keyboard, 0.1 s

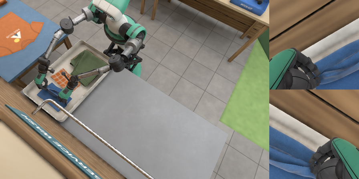R -649 1169 521, 6 98 -19, -57 -12 -81, 0, tips 16 49 120, 20 59 126, 3 56 125, -12 51 121, -27 53 109. L -495 1167 429, -28 95 -12, 55 26 79, 0, tips 16 -42 123, 21 -57 125, 4 -57 125, -12 -53 121, -28 -55 109. Base. Camera 1234, 5 91 41, 100 -6 0

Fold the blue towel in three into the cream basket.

R> a1 r6 s2 k2 j1 L> a2 r6 s3 k1
